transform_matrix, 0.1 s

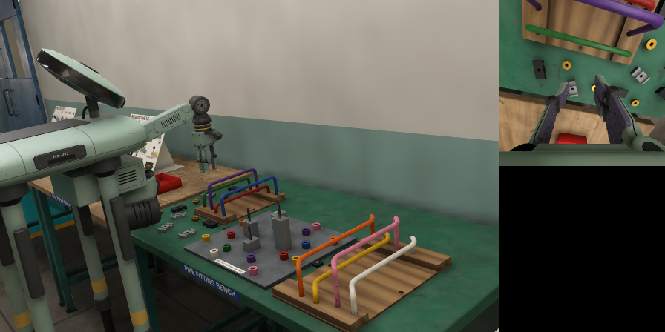R 662 260 139, 0 -1 -100, -97 -22 0, 43. Base. Camera -365 -1365 652, 58 77 -27, 77 -62 -13
matrix: 0.224 -0.975 -0.002 0.662 -0.974 -0.224 -0.007 0.260 0.006 0.003 -1.000 0.139; gripper: 0.043
base: 0.000 0.000 0.000

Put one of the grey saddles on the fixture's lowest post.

matrix: 0.341 -0.940 -0.002 0.673 -0.940 -0.341 0.005 0.302 -0.006 0.000 -1.000 0.110
